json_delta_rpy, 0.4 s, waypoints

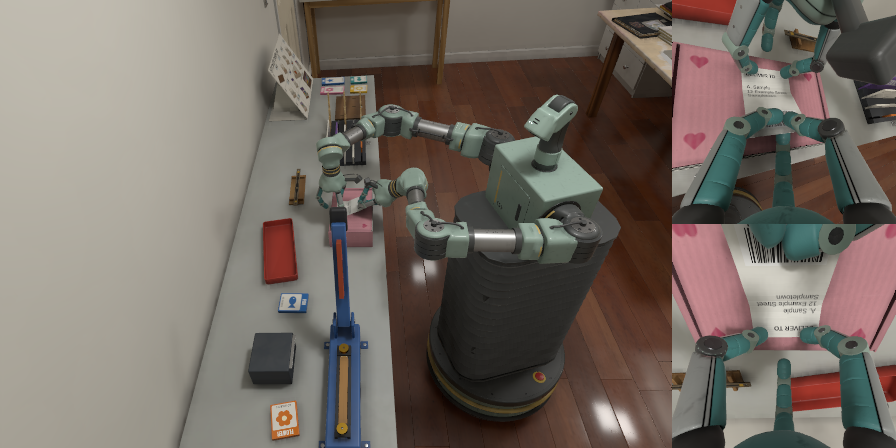R 576 -323 92, 0 0 -100, 73 69 0, 43, tips 0 -30 146, 25 15 146, -26 15 146. L 477 -294 113, 56 -55 -62, 4 -73 68, 4, tips 0 8 146, 10 -4 147, -9 -7 146. Base. Camera 780 880 1175, -12 -71 -69, -97 23 -7

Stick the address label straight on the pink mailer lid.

{"right": {"position": {"x": -0.2, "y": -0.6, "z": -3.9}, "rotation": {"roll": -0.1, "pitch": 0.0, "yaw": 0.0}, "grip": 0.31, "thumb": {"thumb_x": 0.0, "thumb_y": -0.5, "thumb_z": 0.6}, "index": {"index_x": 1.5, "index_y": 0.2, "index_z": 0.8}, "middle": {"middle_x": 0.1, "middle_y": 0.1, "middle_z": 0.5}}, "left": {"position": {"x": -23.5, "y": 7.7, "z": 3.0}, "grip": 0.21, "thumb": {"thumb_x": 0.0, "thumb_y": 12.0, "thumb_z": 1.0}, "index": {"index_x": 6.9, "index_y": -5.7, "index_z": -0.1}, "middle": {"middle_x": -16.2, "middle_y": -6.7, "middle_z": -0.4}}}
